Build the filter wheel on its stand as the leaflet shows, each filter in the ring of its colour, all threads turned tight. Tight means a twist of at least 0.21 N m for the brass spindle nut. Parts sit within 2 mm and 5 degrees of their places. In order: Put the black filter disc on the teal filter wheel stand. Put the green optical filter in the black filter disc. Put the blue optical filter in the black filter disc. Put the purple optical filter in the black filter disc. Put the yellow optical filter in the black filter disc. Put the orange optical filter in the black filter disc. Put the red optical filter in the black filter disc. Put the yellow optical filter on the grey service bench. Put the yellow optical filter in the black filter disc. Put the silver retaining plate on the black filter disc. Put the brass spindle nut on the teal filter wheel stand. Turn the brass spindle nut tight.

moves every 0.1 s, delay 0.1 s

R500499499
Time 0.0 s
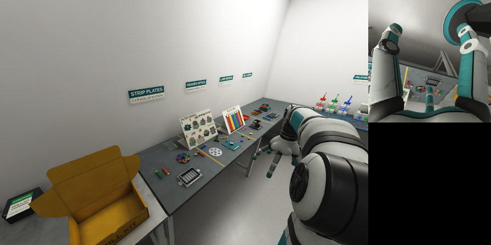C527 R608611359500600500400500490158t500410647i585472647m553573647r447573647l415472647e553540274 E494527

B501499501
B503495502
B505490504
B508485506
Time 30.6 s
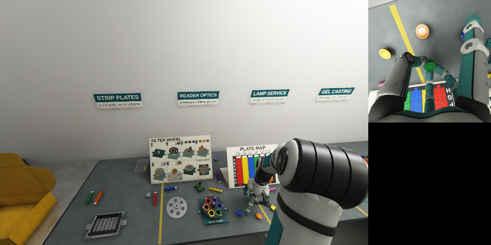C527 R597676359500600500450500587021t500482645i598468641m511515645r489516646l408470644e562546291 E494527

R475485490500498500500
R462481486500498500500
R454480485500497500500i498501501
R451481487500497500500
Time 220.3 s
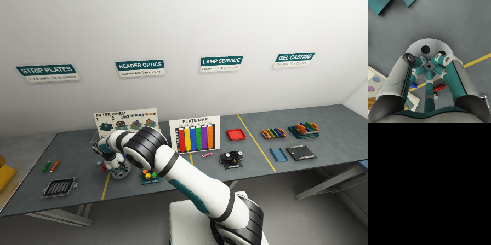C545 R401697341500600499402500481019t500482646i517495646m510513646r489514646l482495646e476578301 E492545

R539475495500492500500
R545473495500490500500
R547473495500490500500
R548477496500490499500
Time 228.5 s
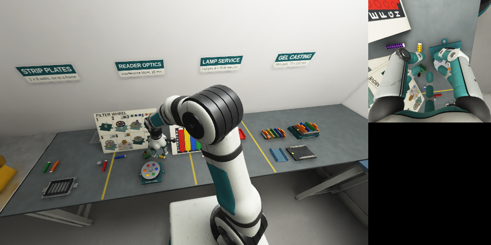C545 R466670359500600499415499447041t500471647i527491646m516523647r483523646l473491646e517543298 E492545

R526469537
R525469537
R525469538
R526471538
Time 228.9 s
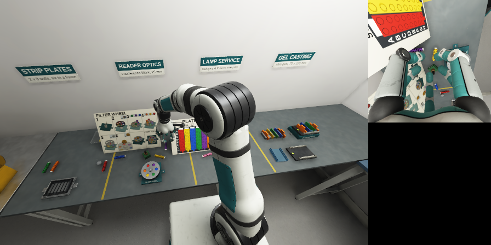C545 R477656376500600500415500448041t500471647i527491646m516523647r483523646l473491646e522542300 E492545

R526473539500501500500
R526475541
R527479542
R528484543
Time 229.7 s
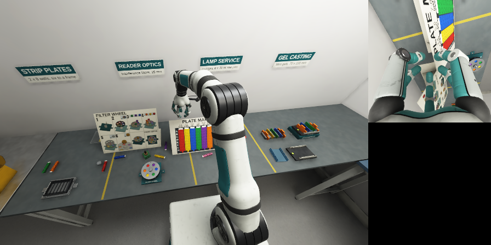C545 R499640413500600500414500450041t500471647i527491646m516523647r483523646l473491646e528552319 E492545

R525522541
R524528538501501500500
R524532535
R524535532501501500500
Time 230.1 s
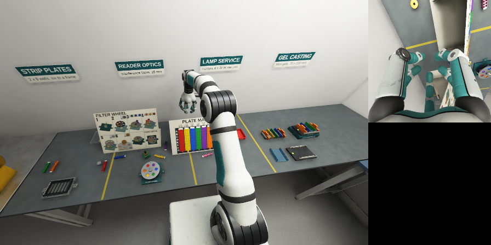C545 R510649432500600500413500450041t500471647i527491646m516523647r483523646l473491646e530567333 E492545

R526537529
R528539524
R531540518
R534539509501501500500
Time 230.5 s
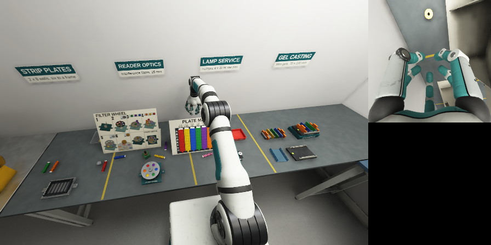C545 R523668445500600500413500451041t500471647i527491646m516523647r483523646l473491646e535589346 E492545

R537537498
R537535489500501500500
R534532485
R527529486
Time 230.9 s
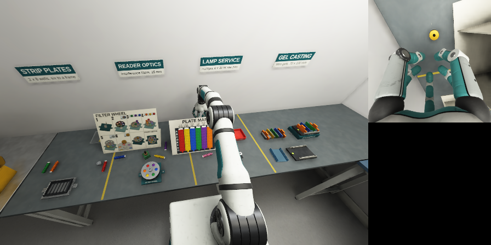C545 R536683445500600500412500452041t500471647i527491646m516523647r483523646l473491646e540591347 E492545

R518525490
R509518494
hold
R501500499
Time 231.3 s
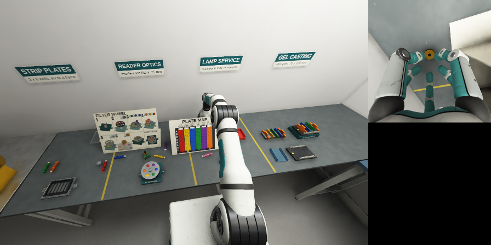C545 R545694441500600500412500452041t500471647i527491646m516523647r483523646l473491646e544591347 E492545

hold
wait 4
R500499498
hold
hold
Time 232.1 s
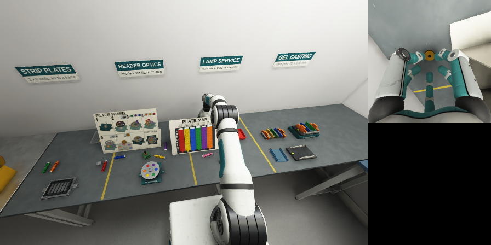C545 R545694441500600500412500452041t500471647i527491646m516523647r483523646l473491646e544591347 E492545

hold
R501504499
R502511499
R503516499
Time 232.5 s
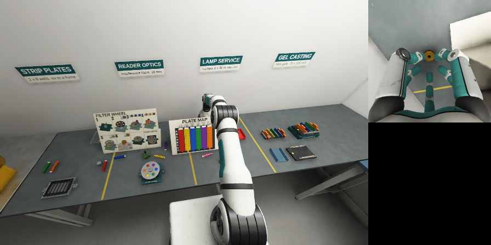C545 R545696441500600500412500452041t500471647i527491646m516523647r483523646l473491646e544591348 E492545

R503516499
R502514498
R501511499
R500508499
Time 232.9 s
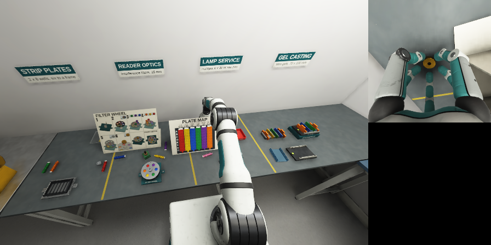C545 R546703441500600500412500452041t500471647i527491646m516523647r483523646l473491646e545596349 E492545

R500505499
hold
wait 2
Rt500503500i497501500m498496500r502498500l503501500
Rt500507500i494502500m497495500r504495500l506502500
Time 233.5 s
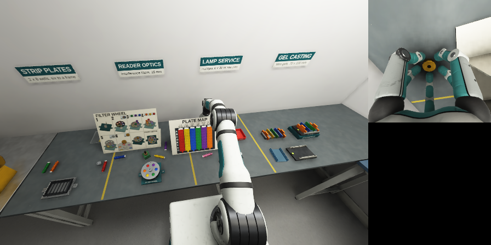C545 R545705441500600500412500452041t500471647i527491646m516523647r483523646l473491646e545597349 E492545

Rt500505500i491503500r506492500l509503500
Rt500505500i495501500m496495500r503496500l504502500
Rt500505500i495501500m497496500r503496500l505502500
Rt500504498i495501497m496495497r503496497l505502497
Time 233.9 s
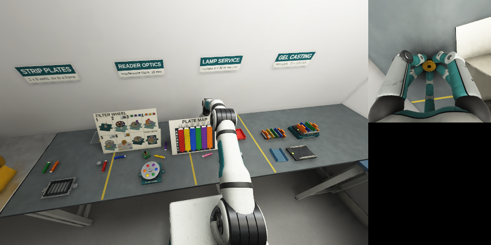C545 R545705441500600500412500452028t500478647i521494647m513518647r488517647l479493647e545597349 E492545

Rt500507496i489503494m494491494r506491494l511503494
Rt500510493i484505490m491488490r509487490l516504490
R501498499t500510494m492489492r508488492
R501495499t500510495i485504492m492490493r508489493l514504492
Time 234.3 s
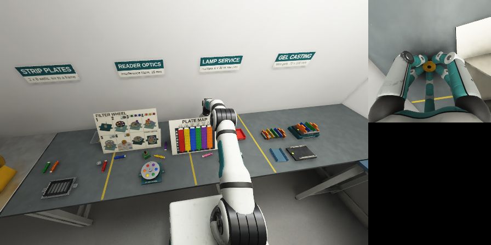C545 R545705441500600500412500452023t500479646i520494646m511515645r489515645l481494646e545597349 E492545

R500491499m492491494
R500487499
R500486499l514503493
R501486499
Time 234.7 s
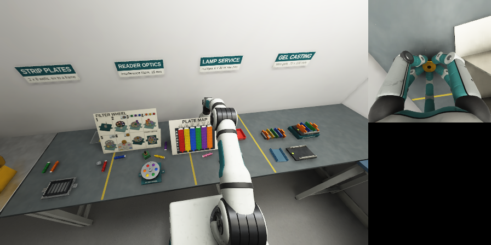C545 R545702441500600500412500452023t500480645i519494646m511515645r489515645l481494645e544595349 E492545

R501489499
hold
hold
hold
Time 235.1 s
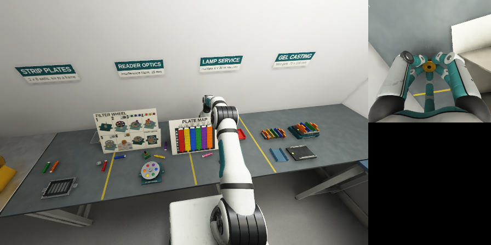C545 R546698441500600500412500452023t500479646i519494646m511515645r489515645l481494645e545593348 E492545

hold
R496486500500498500500
R491473502500494500500
R486461504500490500500
R483455505500488500500
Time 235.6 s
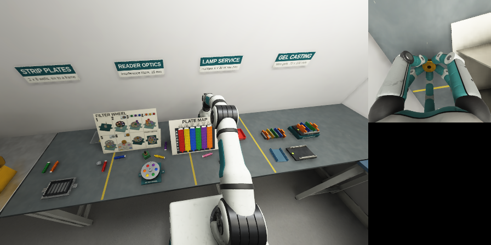C545 R544693442500600500414500448023t500479646i519494646m511515645r489515645l481494645e544591347 E492545

R480450505500486500500
R478449503500486500500
R476450497500486500500
R474453489500486501500i485502492m492492495r508490493l515502492
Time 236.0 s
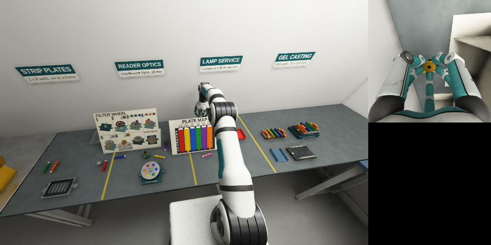C545 R534670444500600500428500431023t500479646i519494646m511515645r489515645l481494645e538582344 E492545

R473457480500487501500
R471461473500487500500
R470466467500486500500
R470471463500486500500
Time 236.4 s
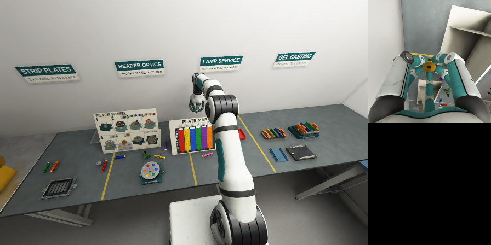C545 R523654437500600500442500419023t500479646i519494646m511515645r489515645l481494645e535571337 E492545

R471475459499486500500
R472479457499487500500
R471484456500487500500
R470489455500486500500
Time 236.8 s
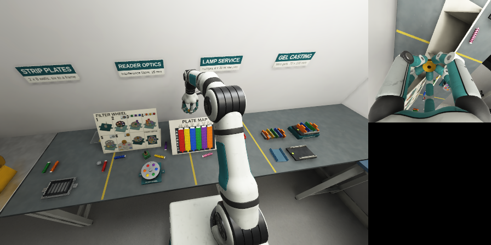C545 R510643420500600500460500408023t500479646i519494646m511515645r489515645l481494645e531555323 E492545

R470496455499486501500
R471503455499486501500
R471512456499486500500
R472519457500487500500
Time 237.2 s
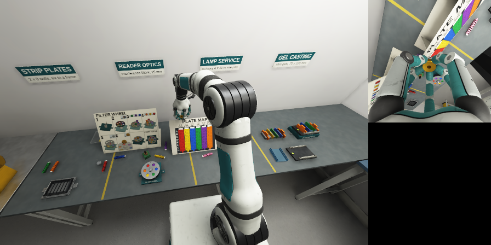C545 R496641401500600500480500402023t500479646i519494646m511515645r489515645l481494645e528545309 E492545

R473523459500487500500
R473524460499486501500
R472525460499486501500
R471525461500487500500
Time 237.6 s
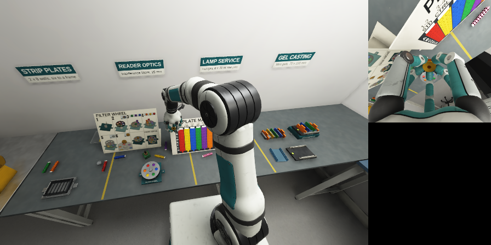C545 R483651383500600500501500400023t500479646i519494646m511515645r489515645l481494645e525542302 E492545

R471524461500487500500
R471524461500486501500
R470524461500486501500
R470523461500486500500
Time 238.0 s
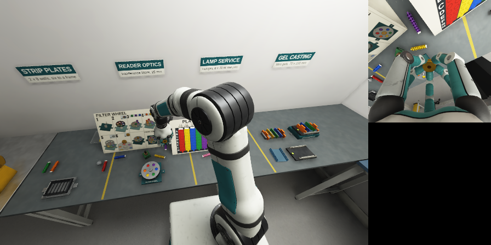C545 R470663366500600500521500402023t500479646i519494646m511515645r489515645l481494645e520542298 E492545

R470523461499486500500
R470524462499487501500
R472524464500487501500
R476523468500487501500
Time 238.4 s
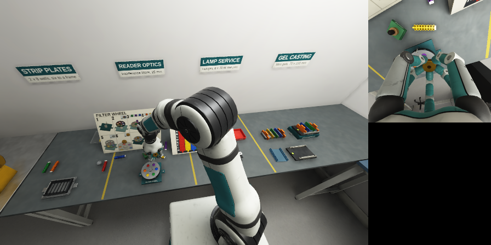C545 R457673350501600500541500409023t500479646i519494646m511515645r489515645l481494645e512544296 E492545

R483521477500489501500
R491519487500492500500i485501492m493492495r509491494
R497511494
R500503498500499501500
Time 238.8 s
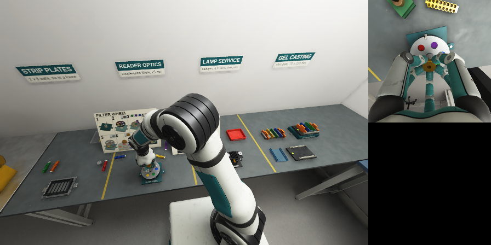C545 R448684339501600500556500417023t500479646i519494646m511515645r489515645l481494645e504548296 E492545

hold
hold
hold
hold
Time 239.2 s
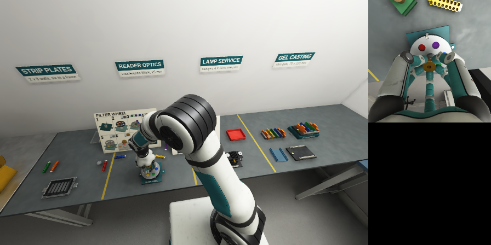C545 R448685339500600500556500417023t500479646i519494646m511515645r489515645l481494645e504548296 E492545

R503501499
R505503498
R504504498
R502503499
R501502499t500511494i484502492m493493495r508490494l516501492
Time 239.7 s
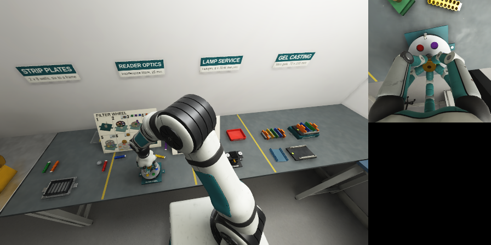C545 R449686339500600500556500417023t500479646i519494646m511515645r489515645l481494645e504548296 E492545

hold
hold
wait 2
R502500499
R502502499
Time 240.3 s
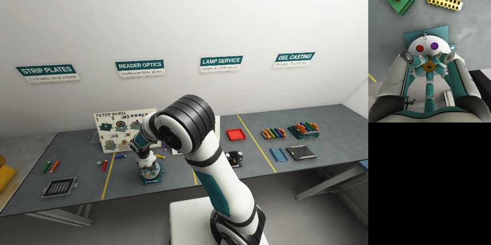C545 R449687339500600500556500417023t500480645i519494646m511515645r489515645l481494645e503548296 E492545

R501504499
R501503499
R501501499
hold
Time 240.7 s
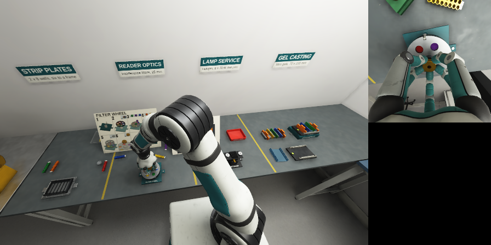C545 R449689339500600500556500417023t500480645i519494646m511515645r489515645l481494645e503549297 E492545

hold
R501500500
R501501500500504500500
R501501500500522500500
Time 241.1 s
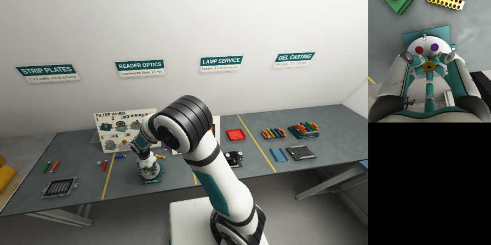C545 R449689339500600500554500416023t500480645i519494646m511515645r489515646l481494645e502549297 E492545

R501501500500541500500
R502500500500550500500
R502500500500553500500r507489493
R502501499500553500500
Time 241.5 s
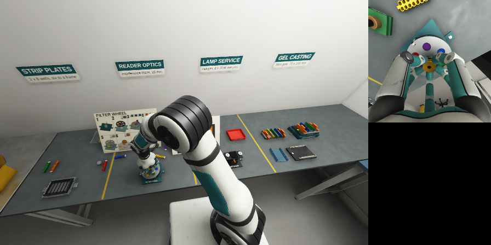C545 R449689339500600500490500401023t500480645i519494646m511515645r489515646l481494646e502549298 E492545

R502500499500553500500
R502500500500553500500
R502500500500553500500
R503500499500553500500
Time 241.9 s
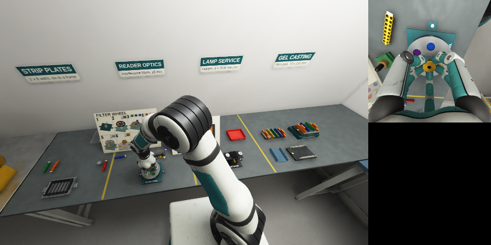C545 R449689339500600500429500430023t500480645i519494646m511515645r489515645l481494646e502549298 E492545

R503500499500553500500
R503500499500553500500
R503500499500553500500
R503500499500553500500
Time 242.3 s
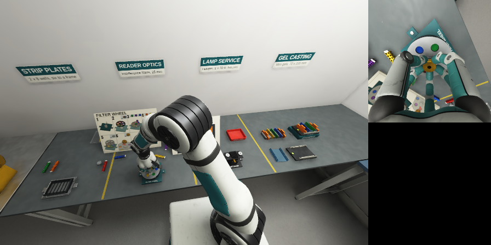C545 R449689339500600500400500501023t500480645i519494646m511515646r489515646l481494646e502549297 E492545

R503500499500553500500
R503500498500553500500
R503500498499553500500
R503500498499553500500i484502492m493494496r508489493l516501491
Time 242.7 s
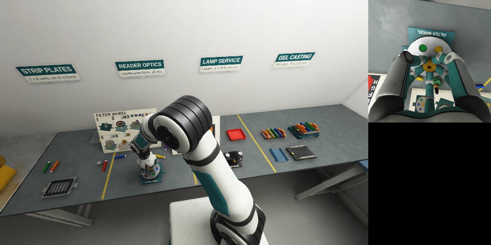C545 R449689339500600501430500571023t500480645i519494646m511515646r489516646l481494645e502549297 E492545

R503500498500553500500
R502500498500552500500
R502500498500552500500
R502500498500553500500
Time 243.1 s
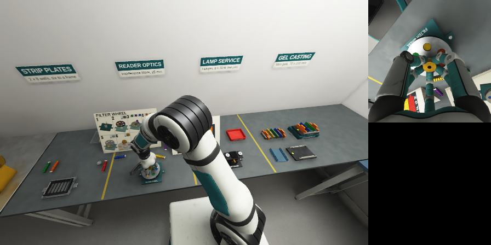C545 R449689339500600500510500600023t500480645i519494646m511516646r489516645l481494645e502549297 E492545

R502500498500553500500
R502500498500553500500
R502500498500553500500
R501500498500553500500
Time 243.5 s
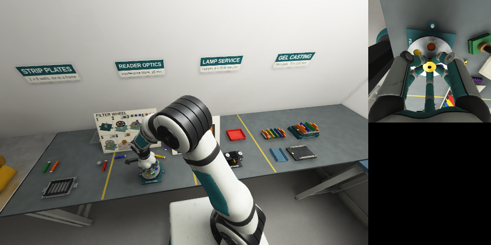C545 R449689339500600501571500570023t500480645i519494646m511516646r489516645l481494645e502549297 E492545

R501500498500553500500
R501500499500552500500
R501500499500552500500
R501499499500552501500
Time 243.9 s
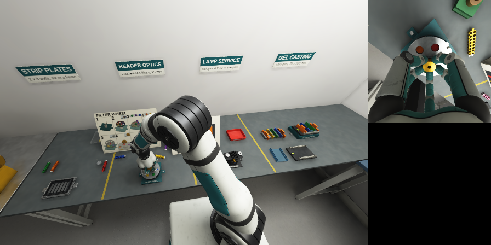C545 R449689339500600500600500500023t500480645i519494646m511516646r489516645l481494645e502550298 E492545

R501499499500539501500
R501500499500518500500
hold
hold
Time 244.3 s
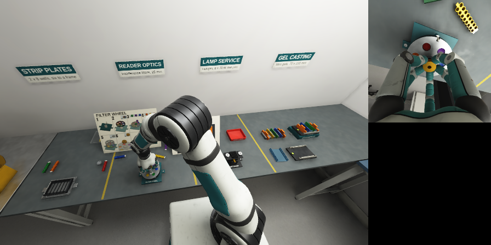C545 R449689339500600500590500456023t500480645i519494646m511516646r489516645l481494645e502550298 E492545

R502500499500502500500t500507497i488502494m494495497r506492495l511500495
R502500499500503500500t500502499i497501499m498499499r502498499l503500499
R501500499500502500500t500499500i501500500m500501500r500501500l499500500
Rm501501500
